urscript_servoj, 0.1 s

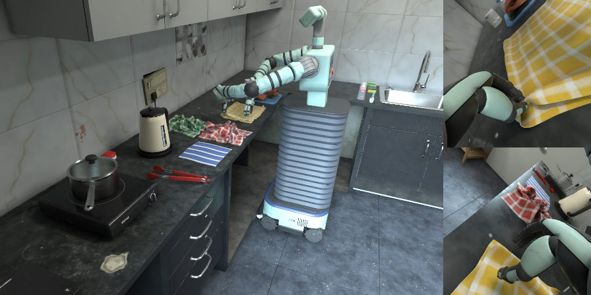R joints 79 13 -87 87 78 -45 24, 366 170 872, 0 1 -100, 12 99 1, 48, tips 12 9 105, 18 69 106, 4 70 106. L joints 59 46 -65 70 120 -59 -42, 540 167 841, 0 0 -100, -23 97 0, 0, tips 17 -38 102, 19 -48 105, 4 -47 104. Torso joints 288. Base. Camera -186 2037 1597, 33 -83 -45, -93 -38 2
servoj([1.3760, 0.2337, -1.5240, 1.5124, 1.3577, -0.7822, 0.4175]) # right
rq_move(104) # right
set_thumb([0.012, 0.009, 0.105]) # right
set_index([0.018, 0.069, 0.106]) # right
set_middle([0.004, 0.070, 0.106]) # right
servoj([1.0229, 0.8070, -1.1320, 1.2263, 2.1013, -1.0210, -0.7274]) # left
rq_move(255) # left
set_thumb([0.017, -0.038, 0.102]) # left
set_index([0.019, -0.048, 0.105]) # left
set_middle([0.004, -0.047, 0.104]) # left
set_torso([0.288])
set_base([0.000, 0.000, 0.0000])

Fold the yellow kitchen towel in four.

servoj([1.3586, 0.2727, -1.5311, 1.5531, 1.3393, -0.7768, 0.4198]) # right
rq_move(103) # right
set_thumb([0.013, 0.010, 0.105]) # right
set_index([0.018, 0.070, 0.106]) # right
set_thumb([0.016, -0.060, 0.090]) # left
set_index([0.016, -0.029, 0.096]) # left
set_middle([0.004, -0.040, 0.101]) # left
set_base([0.000, 0.000, 0.0001])
